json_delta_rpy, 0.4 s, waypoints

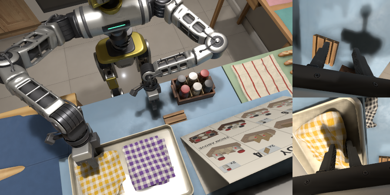R 604 -194 1201, 42 0 -91, -91 0 -42, 24. L 382 73 961, 31 0 -95, -95 -1 -31, 51. Base. Camera 713 -22 1849, -38 7 -92, 28 96 -4

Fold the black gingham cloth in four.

{"right": {"position": {"x": -0.6, "y": 0.4, "z": 11.8}, "grip": 0.25}}
